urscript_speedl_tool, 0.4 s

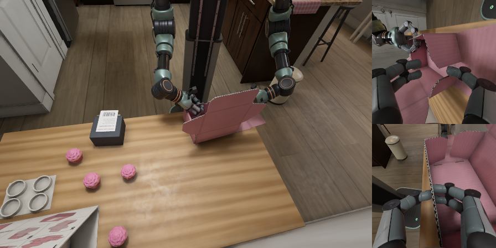R 119 666 584, 78 61 15, 20 0 -98, 0, tips 0 -11 128, 12 4 129, -12 5 130. L 279 644 575, -86 48 -15, 48 87 4, 44, tips 0 31 129, 12 -30 130, -12 -30 130. Base. Camera 1506, 5 81 59, 100 -6 0

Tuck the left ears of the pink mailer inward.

speedl(in_tool([0.000, 0.000, 0.000, 0.00, 0.00, 0.00]), a=5) # right
rq_move(255) # right
set_thumb([0.000, 0.000, 0.000]) # right
set_index([0.000, 0.000, 0.000]) # right
set_middle([0.000, 0.000, 0.000]) # right
speedl(in_tool([0.036, -0.025, 0.035, -0.04, -0.32, -0.27]), a=5) # left
rq_move(166) # left
set_thumb([0.000, 0.000, 0.000]) # left
set_index([0.000, 0.000, 0.000]) # left
set_middle([0.000, 0.000, 0.000]) # left
set_base([0.000, 0.000, 0.000])
